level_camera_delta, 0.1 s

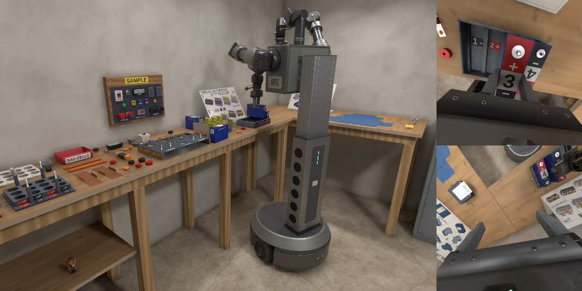R 497 -12 2266, 0 100 0, -86 0 -52, 110. L 296 330 2056, 0 100 0, 64 0 76, 40. Base. Camera 1321, 0 30 95, 100 0 0

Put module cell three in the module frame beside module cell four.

R500500499500500500500 L501501499502500503460
